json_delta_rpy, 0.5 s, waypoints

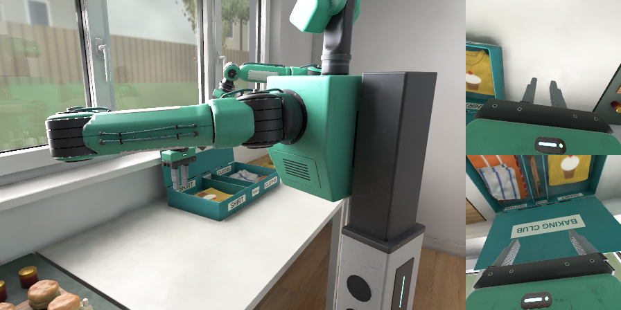R 731 -81 374, 36 12 -93, -33 94 0, 105. L 429 277 195, 0 0 -100, -31 95 0, 28. Base. Camera -470 733 543, 78 -58 -24, -60 -80 0

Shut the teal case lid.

{"right": {"position": {"x": 49.0, "y": 19.6, "z": 36.8}, "rotation": {"roll": 0.8, "pitch": -2.4, "yaw": 0.0}, "grip": 0.99}, "left": {"position": {"x": -0.1, "y": 0.1, "z": -0.1}}}
